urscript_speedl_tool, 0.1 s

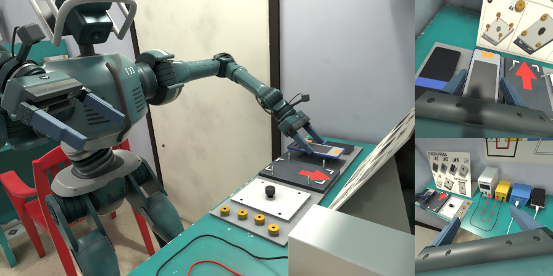R -184 122 421, 79 59 -15, -16 -4 -99, 110. L 312 377 849, 55 68 -49, -66 0 -75, 76. Base. Camera 1234, -4 35 94, 99 10 0

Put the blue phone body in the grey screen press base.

speedl(in_tool([0.000, 0.000, 0.000, 0.00, 0.00, 0.00]), a=5) # right
rq_move(0) # right
speedl(in_tool([0.008, 0.175, -0.040, 0.00, 0.00, 0.00]), a=5) # left
rq_move(103) # left
set_base([0.000, 0.000, 0.00])
